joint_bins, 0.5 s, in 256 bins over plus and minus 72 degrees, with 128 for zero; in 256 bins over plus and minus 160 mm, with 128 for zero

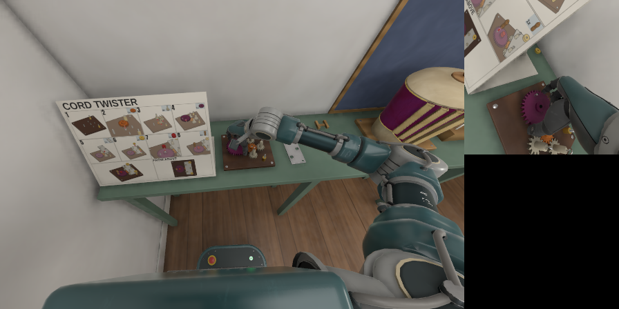R joints 58 46 -75 115 47 -60 34, 501 -40 828, 0 0 -100, 80 60 -1, 53, tips 15 0 125, 15 92 126, 7 45 63, -11 42 56, -22 42 51. Torso joints 653. Base. Camera 123 -6 1360, 53 -2 -85, -4 -100 0

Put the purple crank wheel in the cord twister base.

126 128 127 126 126 130 128 102 128 128 128 128 128 128 128 128 128 128 128 128 128 128 128 128 128 128 128
